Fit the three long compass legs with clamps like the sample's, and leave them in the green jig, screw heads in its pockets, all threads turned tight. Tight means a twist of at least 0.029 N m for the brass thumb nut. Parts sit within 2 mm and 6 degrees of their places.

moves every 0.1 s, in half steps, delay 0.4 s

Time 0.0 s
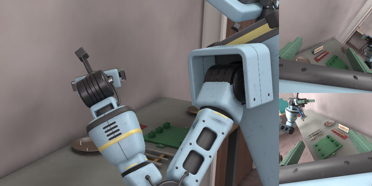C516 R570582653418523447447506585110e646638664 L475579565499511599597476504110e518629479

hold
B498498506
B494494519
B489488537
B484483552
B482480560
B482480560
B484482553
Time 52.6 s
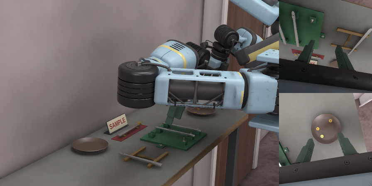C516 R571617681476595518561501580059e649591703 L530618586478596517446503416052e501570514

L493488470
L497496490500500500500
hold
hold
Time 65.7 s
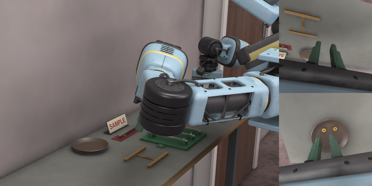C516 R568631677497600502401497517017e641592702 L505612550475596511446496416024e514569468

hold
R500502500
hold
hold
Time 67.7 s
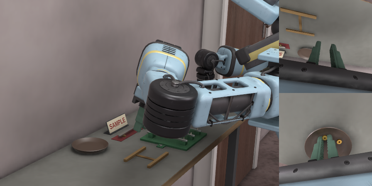C516 R568642677500600500403500477010e641596701 L504611549474596511446495416024e516569465

R498460497500498500500
R496450488501492502500e486476505
R485458456503466510500
R474474422506440518500
R465482404511426522500
R464488399513424520500
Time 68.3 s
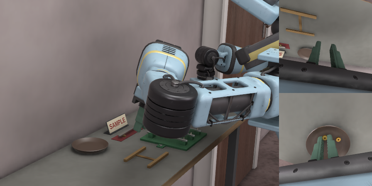C516 R568638677500600500403500477010e640594702 L504611549474596511446495416024e516569465

R464492399515422516500
R464492399518424514500
R464492397519424508500
R465492398518424501500
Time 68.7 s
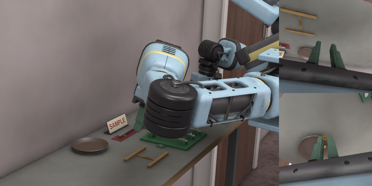C516 R563631663488599503419492442010e633593701 L504611549474596511446495416024e516569465

R464492399516424495500
R464494399514424489500e400464445
R465494398512424483500e401446439
R467494400510424477500
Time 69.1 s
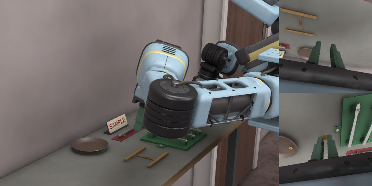C516 R555629641475597505466496406010e617595695 L504611549474596511446495416024e516569465

R465494398506424475500e414464417
R466498403502426476500e426460416
R474508422501440482500e446474428
R482518446500458487500
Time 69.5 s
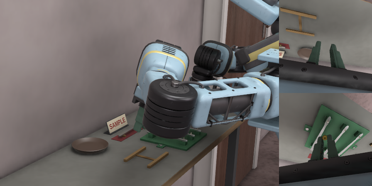C516 R547628619481598503523508403010e595588683 L504611549474596511446495416024e516569465

R492520473498478494500
R497518492
R500512500
R501504502500500500500
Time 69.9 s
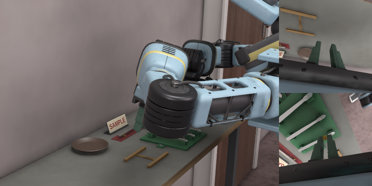C516 R540628599497600501569503428010e578580666 L504611549474596511446495416024e516569465

hold
R500500500
R500502500
R505506504
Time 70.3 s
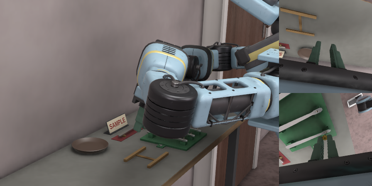C516 R539631595500600500576500435010e577582662 L504611549474596511446495416024e516569465

R512510506
hold
R504502502
hold
hold
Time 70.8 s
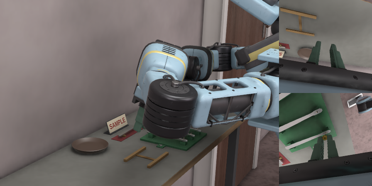C516 R540632596500600500576500435010e577583663 L504611549474596511446495416024e516569465

R498506497
R495512494
hold
R499504498
hold
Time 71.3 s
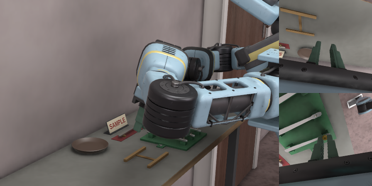C516 R541633596500600500576500435010e578583664 L504611549474596511446495416024e516569465

R500500500
hold
hold
R499500498
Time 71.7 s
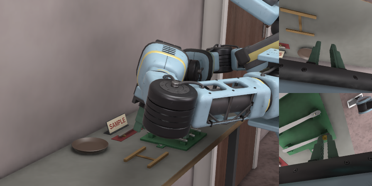C516 R540635595500600500576500435010e577584663 L504611549474596511446495416024e516569465

R499502498
R499504498
R500506500
R500508500
R500510500
hold
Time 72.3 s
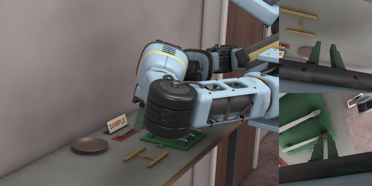C516 R540635595500600500576500435010e577584663 L504611549474596511446495416024e516569465

R500502500
hold
hold
R500504503500548500500
